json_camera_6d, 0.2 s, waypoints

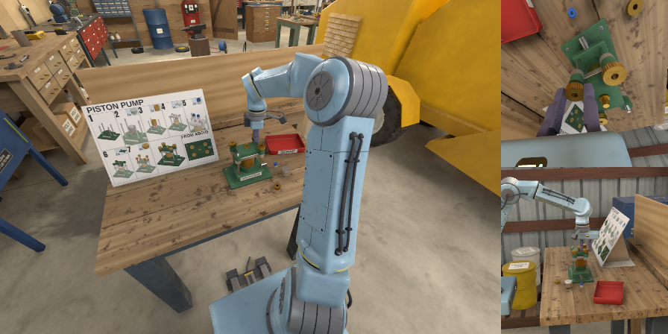R 20 -106 717, 0 72 69, 10 69 -72, 27. Base. Camera 573, 0 -73 -69
{"arm": {"position": [0.020, -0.106, 0.717], "rotation": [0.995, -0.068, 0.070, 0.098, 0.686, -0.721], "gripper": 0.027}, "base": [0.000, 0.000, 0.000]}

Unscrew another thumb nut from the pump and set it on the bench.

{"arm": {"position": [0.026, -0.110, 0.716], "rotation": [0.856, -0.358, 0.372, 0.517, 0.593, -0.617], "gripper": 0.018}, "base": [0.001, 0.000, 0.000]}
